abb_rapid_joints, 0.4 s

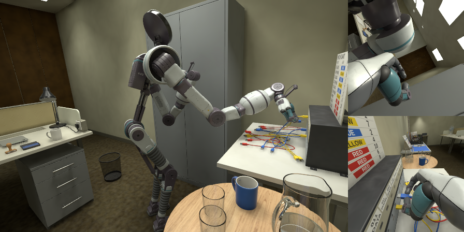R joints 57 12 17 76 -55 -113 128, 693 -646 921, 21 -55 -81, -94 -35 0, 0, tips 23 44 133, 29 73 136, 9 56 78. L joints 37 -1 -34 137 -148 -111 105, 314 236 1276, 17 97 18, 98 -18 1, 7, tips 24 -39 133, 26 -78 136, 9 -54 93. Torso joints 493. Base. Camera -336 -1247 1251, 38 89 -24, 91 -40 -7
T_ROB_R: MoveAbsJ [57.3,11.7,16.9,76.2,-55.2,-113.0,127.8], vmax, fine, tool0;
T_ROB_R: g_MoveTo 0.0;
T_ROB_R: Set_thumb [23.3,44.1,132.7];
T_ROB_R: Set_index [28.9,72.7,135.9];
T_ROB_R: Set_middle [8.8,55.9,78.4];
T_ROB_L: MoveAbsJ [37.3,-1.3,-33.9,137.3,-147.6,-110.6,104.9], vmax, fine, tool0;
T_ROB_L: g_MoveTo 6.9;
T_ROB_L: Set_thumb [23.8,-38.6,133.0];
T_ROB_L: Set_index [26.5,-77.5,135.5];
T_ROB_L: Set_middle [8.9,-54.3,93.2];
Set_torso [493.3];
Set_base [0.0,0.0,0.0];

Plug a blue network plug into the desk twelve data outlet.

T_ROB_R: MoveAbsJ [58.0,12.3,17.2,74.6,-54.7,-111.6,128.0], vmax, fine, tool0;
T_ROB_R: Set_thumb [24.1,60.1,124.7];
T_ROB_R: Set_index [30.3,54.9,124.9];
T_ROB_R: Set_middle [8.8,55.9,79.0];
T_ROB_L: g_MoveTo 6.6;
T_ROB_L: Set_thumb [23.8,-38.7,133.0];
T_ROB_L: Set_index [26.4,-77.4,134.8];
T_ROB_L: Set_middle [8.9,-54.4,92.4];
Set_base [-0.1,0.0,0.0];
